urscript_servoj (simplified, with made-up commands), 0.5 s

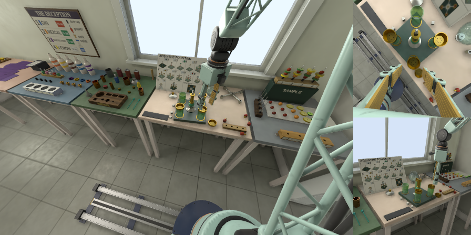R joints -17 22 118 2 40 -30, 622 188 180, 0 2 -100, 72 -69 -1, 76. Torso joints 32. Base. Camera 56 229 660, 64 16 -75, 25 -97 0
servoj([-0.2985, 0.3765, 2.0636, 0.0267, 0.6930, -0.5256])
rq_move(145)
set_torso([0.032])
set_base([0.000, 0.000, 0.0000])

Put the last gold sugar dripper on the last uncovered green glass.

servoj([-0.1940, 0.4672, 2.1640, 0.0077, 0.5103, -0.8107])
set_base([0.000, 0.000, 0.0001])
